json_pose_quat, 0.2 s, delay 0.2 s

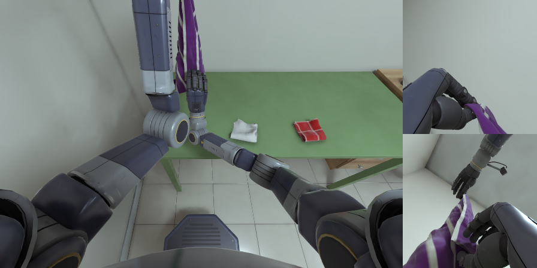R 618 38 1122, 94 6 34, -34 -2 94, 22, tips 15 26 125, 21 64 126, 4 63 126, -13 64 122, -28 67 109. L 697 65 1422, 83 0 -56, -56 0 -83, 0, tips 13 -42 125, 22 -48 125, 7 -50 127, -13 -47 122, -28 -49 109. Base. Head 0 56. Camera 106 0 1490, 56 0 -83, 0 -100 0
{"right": {"position": [0.618, 0.038, 1.122], "rotation": [0.559, 0.391, 0.419, 0.599], "gripper": 0.022, "thumb": [0.015, 0.026, 0.125], "index": [0.021, 0.064, 0.126], "middle": [0.004, 0.063, 0.126], "ring": [-0.013, 0.064, 0.122], "little": [-0.028, 0.067, 0.109]}, "left": {"position": [0.697, 0.065, 1.422], "rotation": [0.332, -0.623, 0.625, -0.333], "gripper": 0.000, "thumb": [0.013, -0.042, 0.125], "index": [0.022, -0.048, 0.125], "middle": [0.007, -0.050, 0.127], "ring": [-0.013, -0.047, 0.122], "little": [-0.028, -0.049, 0.109]}, "base": [0.000, 0.000, 0.000], "head": [-0.001, 0.978]}

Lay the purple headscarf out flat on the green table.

{"right": {"gripper": 0.005, "thumb": [0.015, 0.035, 0.125], "index": [0.021, 0.053, 0.126], "middle": [0.004, 0.053, 0.126], "ring": [-0.013, 0.054, 0.122], "little": [-0.028, 0.059, 0.109]}, "left": {"position": [0.697, 0.064, 1.422], "thumb": [0.020, -0.076, 0.106], "index": [0.019, -0.030, 0.117], "middle": [0.005, -0.037, 0.120]}}
